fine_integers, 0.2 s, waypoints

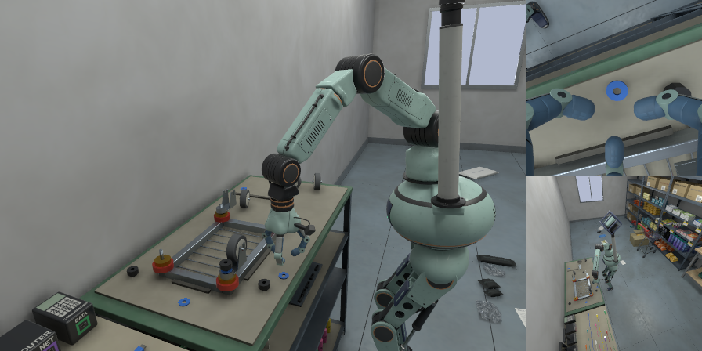R 315 499 68, -1 0 -100, 79 62 -1, 40, tips 0 -28 132, 24 14 132, -24 14 133. Base. Camera 18 1272 607, 39 -86 -34, -92 -40 -4
31548,49857,6773,-13754,-28192,89,3970,0,-2809,13215,2420,1398,13221,-2372,1393,13256,0,0,0

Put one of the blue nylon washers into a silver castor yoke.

31616,50045,4773,-13776,-28265,71,4002,0,-2774,13262,2382,1438,13246,-2369,1394,13227,1,-27,0
